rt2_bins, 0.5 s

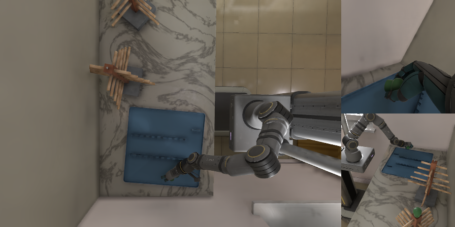R 492 331 87, 14 44 -89, 92 27 28, 22, tips 15 12 105, 18 45 100, 3 48 98. Base. Camera 514 -35 1106, -3 3 -100, -100 -1 3

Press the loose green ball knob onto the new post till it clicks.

0 102 131 101 178 149 109 232 128 128 128 128 128 128 128 128 128 128 128 128
